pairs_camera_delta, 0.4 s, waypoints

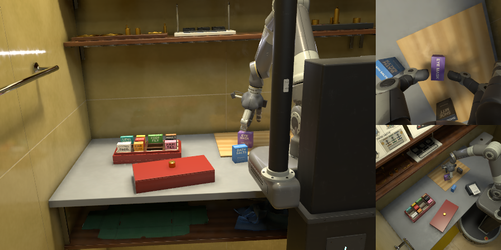R 271 12 1572, -14 91 40, 41 -31 86, 39, tips 0 -33 157, 30 124 157, 0 30 160, -30 122 159. Camera 606, -4 -95 -31

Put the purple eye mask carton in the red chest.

position x=+1 y=+20 z=+6 rotation rx=+0.0 ry=+0.1 rz=+0.0 grip=-6 thumb thumb_x=+0 thumb_y=+5 thumb_z=+0 index index_x=+0 index_y=+0 index_z=+0 middle middle_x=+0 middle_y=-5 middle_z=+0 ring ring_x=+0 ring_y=+3 ring_z=-2
